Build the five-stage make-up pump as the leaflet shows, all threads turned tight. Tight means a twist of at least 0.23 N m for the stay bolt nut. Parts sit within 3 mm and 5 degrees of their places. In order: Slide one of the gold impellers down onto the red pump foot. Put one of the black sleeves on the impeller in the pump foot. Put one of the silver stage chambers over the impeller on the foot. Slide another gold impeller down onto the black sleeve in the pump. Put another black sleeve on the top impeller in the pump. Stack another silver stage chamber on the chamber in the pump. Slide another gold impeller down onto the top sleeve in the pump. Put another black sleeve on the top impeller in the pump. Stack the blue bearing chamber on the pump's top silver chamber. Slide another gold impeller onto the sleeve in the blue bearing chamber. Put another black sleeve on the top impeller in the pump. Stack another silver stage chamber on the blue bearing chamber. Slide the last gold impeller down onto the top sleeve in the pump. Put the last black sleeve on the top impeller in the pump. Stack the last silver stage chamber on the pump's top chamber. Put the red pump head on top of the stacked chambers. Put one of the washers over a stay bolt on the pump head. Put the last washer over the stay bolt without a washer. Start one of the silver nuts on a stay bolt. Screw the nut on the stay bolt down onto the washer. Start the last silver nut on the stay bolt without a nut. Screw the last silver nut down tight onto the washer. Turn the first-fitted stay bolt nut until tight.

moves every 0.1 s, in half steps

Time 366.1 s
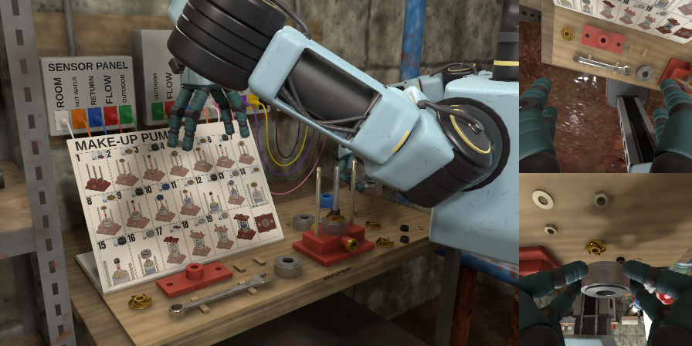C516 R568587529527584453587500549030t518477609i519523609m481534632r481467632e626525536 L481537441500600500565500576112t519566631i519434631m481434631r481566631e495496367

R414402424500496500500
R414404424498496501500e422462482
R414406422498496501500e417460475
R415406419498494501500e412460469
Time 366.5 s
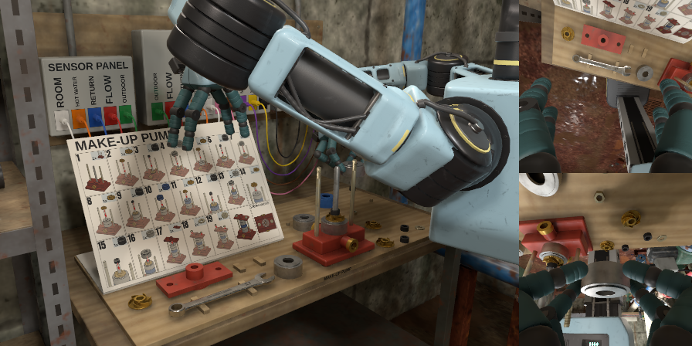C516 R553571516528584454586500552030t518477609i519523609m481534632r481467632e614518533 L481537441500600500565500576112t519566631i519434631m481434631r481566631e495496367

R418410413500494500500e414466463
R428418405500494500500e421468460
R451438393498494501500e439472466
R474460387498492501500e458478473
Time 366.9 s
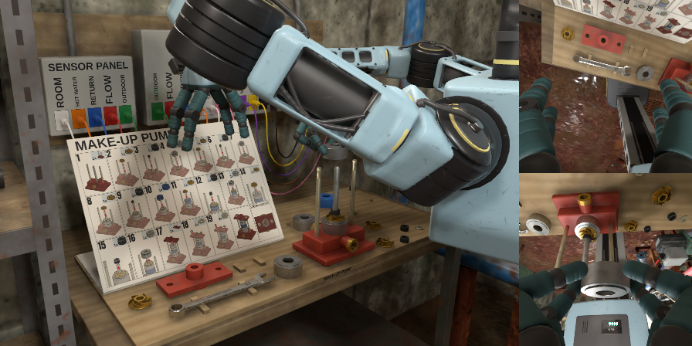C516 R540558501530584455584500555030t518477609i519523609m481534632r481467632e601512527 L481538441500600500565500576112t519566631i519434631m481434631r481566631e495496367

R493486400e475488483
R506504423498496501500
R507510456498498501500
hold
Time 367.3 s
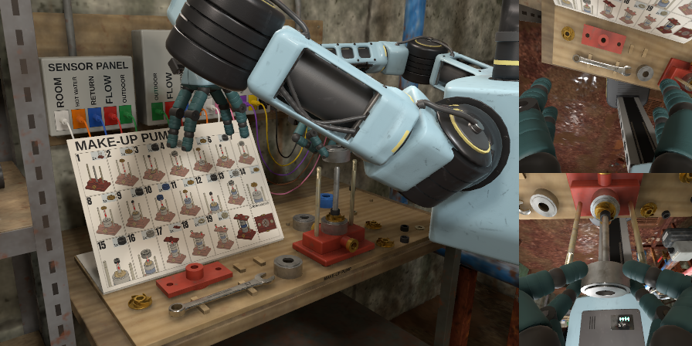C516 R540556488531584456582500557030t518477609i519523609m481534632r481466633e598511525 L481538441500600500565500576112t519566631i519434631m481434631r481566631e495496367

hold
hold
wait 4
R504498500
hold
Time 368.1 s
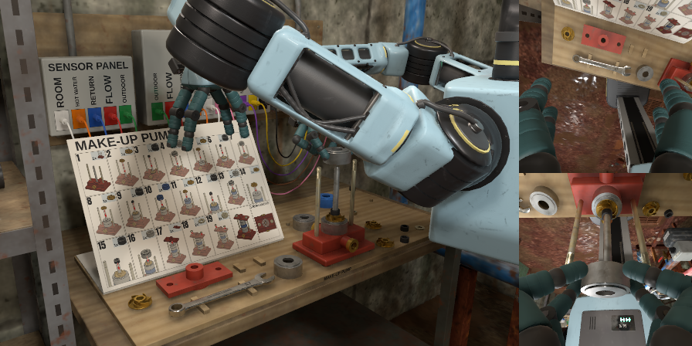C516 R540557486531584455582500557030t518477609i519523609m481534632r481467633e598511525 L481538441500600500565500576112t519566631i519434631m481434631r481566631e495496367

hold
hold
R503512503
R504528505
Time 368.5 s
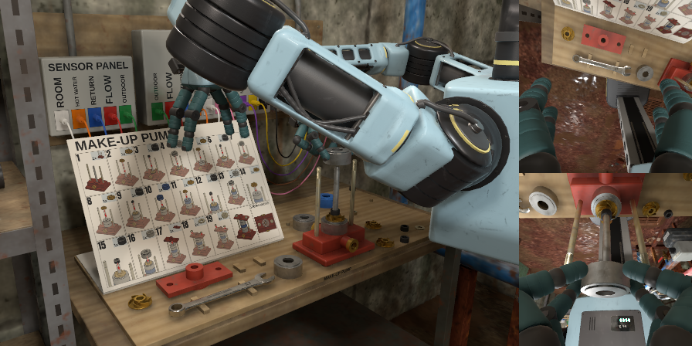C516 R540558487531584455582500557030t518477609i519523609m481534632r481466633e598511525 L481538441500600500565500576112t519566631i519434631m481434631r481566631e495496367

R504546505
R503556503
R503570501
R502580499
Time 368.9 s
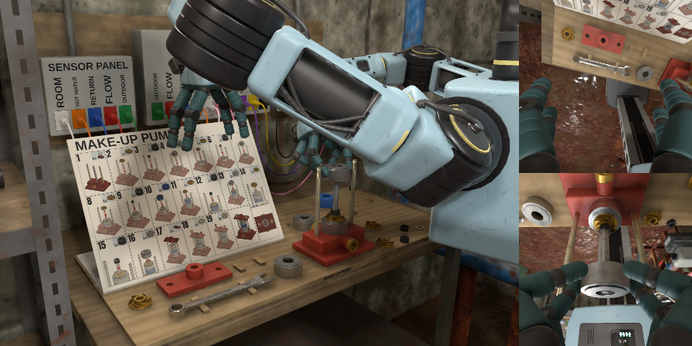C516 R540566487531584455582500558030t518477609i519523609m481534632r481466633e598515526 L481538441500600500565500576112t519566631i519434631m481434631r481566631e495496367

R502588499
R502588499e487536501
R504576500e489530500
R504560500e488524499
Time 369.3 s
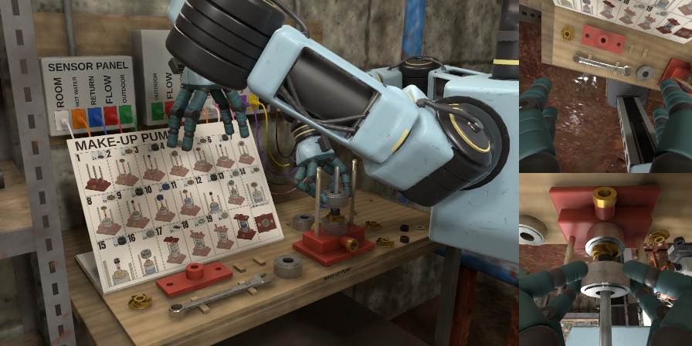C516 R540581487532584455582500558030t518477609i519523609m481534632r481466633e597521527 L481538441500600500565500576112t519566631i519434631m481434631r481566631e495496367

R504536498
R502516499
hold
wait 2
R502506499502500499500
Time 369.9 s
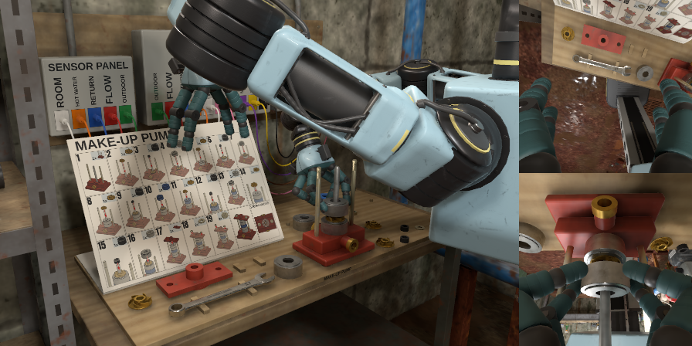C516 R540586487531584455582500558030t518477609i519523609m481534632r481467633e596523527 L481538441500600500565500576112t519566631i519434631m481434631r481566631e495496367

R502514499
R502522499
R502522499
R504516498
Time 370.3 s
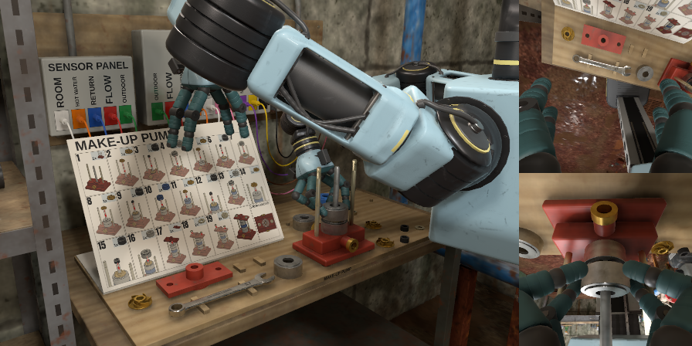C516 R540589487532584456582499558030t518477609i519523609m481534632r481466633e596524527 L481538441500600500565500576112t519566631i519434631m481434631r481566631e495496367

R504508498
hold
hold
hold
